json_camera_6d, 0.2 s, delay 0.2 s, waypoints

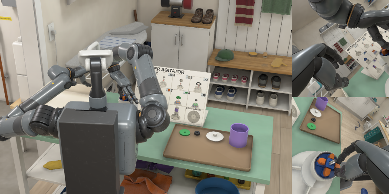R -118 -5 2005, -11 86 50, 75 41 -53, 54, tips 19 38 124, 25 63 123, 6 153 101, -22 144 97. L -278 -86 2045, 39 52 76, -55 79 -26, 36, tips 17 -20 123, 26 -73 124, 6 -73 124, -15 -73 121. Base. Camera 1161, 1 -89 -46
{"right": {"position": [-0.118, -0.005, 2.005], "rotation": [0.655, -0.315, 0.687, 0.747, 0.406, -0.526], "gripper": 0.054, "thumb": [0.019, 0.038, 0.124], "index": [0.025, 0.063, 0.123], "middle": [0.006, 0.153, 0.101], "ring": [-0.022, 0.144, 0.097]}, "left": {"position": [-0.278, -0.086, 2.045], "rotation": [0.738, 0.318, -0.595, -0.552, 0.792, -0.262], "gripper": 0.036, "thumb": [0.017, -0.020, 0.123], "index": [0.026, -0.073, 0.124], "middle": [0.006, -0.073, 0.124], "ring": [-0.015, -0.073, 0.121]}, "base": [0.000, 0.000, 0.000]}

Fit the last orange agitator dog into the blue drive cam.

{"right": {"position": [-0.117, -0.003, 2.007], "rotation": [0.654, -0.319, 0.686, 0.750, 0.396, -0.530], "gripper": 0.039, "thumb": [0.021, 0.046, 0.120], "index": [0.024, 0.056, 0.120], "middle": [0.006, 0.153, 0.101], "ring": [-0.022, 0.144, 0.097]}, "left": {"position": [-0.278, -0.086, 2.045], "rotation": [0.744, 0.311, -0.591, -0.548, 0.790, -0.274], "gripper": 0.036, "thumb": [0.017, -0.020, 0.123], "index": [0.026, -0.073, 0.124], "middle": [0.006, -0.073, 0.124], "ring": [-0.015, -0.073, 0.121]}, "base": [0.000, 0.000, 0.000]}
